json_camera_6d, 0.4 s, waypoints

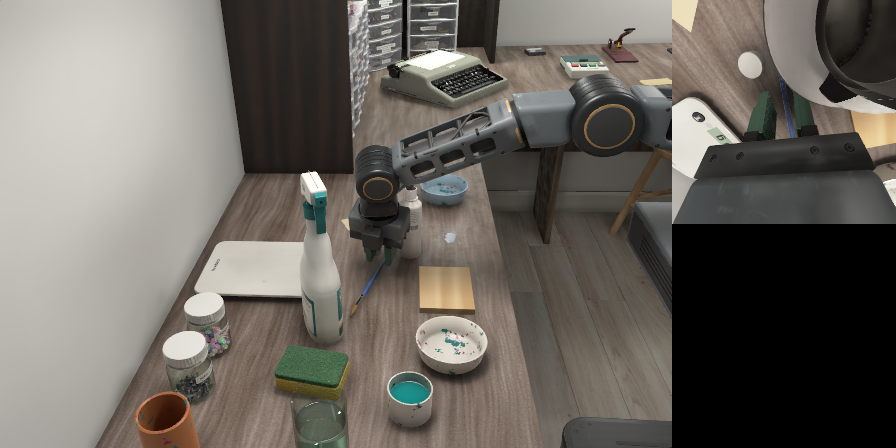R 83 51 1090, 9 70 71, 92 21 -32, 24. Camera 640, -5 -86 -51
{"arm": {"position": [0.083, 0.051, 1.090], "rotation": [0.371, -0.687, 0.625, 0.924, 0.208, -0.321], "gripper": 0.024}}

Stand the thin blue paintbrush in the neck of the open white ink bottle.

{"arm": {"position": [0.083, 0.066, 1.104], "rotation": [0.369, -0.692, 0.620, 0.924, 0.201, -0.325], "gripper": 0.021}}
